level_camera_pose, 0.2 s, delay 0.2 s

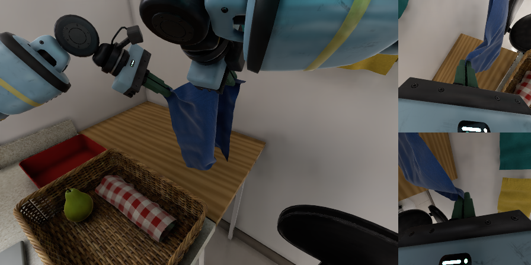R 64 118 365, 40 62 67, 31 -78 54, 2. L -87 179 450, 72 64 29, -15 54 -83, 2. Base. Head 10 35. Camera 1392, 0 57 82, 100 0 0
R516530341540562567531422554002 L478545362572564529485554417002 B500500500 E500500

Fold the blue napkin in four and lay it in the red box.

R515533341541563565533423554000 L474542366560567544479566428000 E500499
